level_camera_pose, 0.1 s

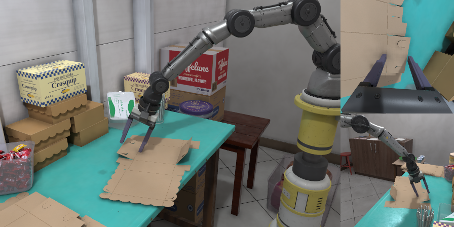R -125 482 920, -39 92 7, -90 -39 17, 59. Camera 510, 0 37 93, 100 -1 0
R469621480461592507410461517059

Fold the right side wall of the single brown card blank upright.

R469621480460591507410459517056
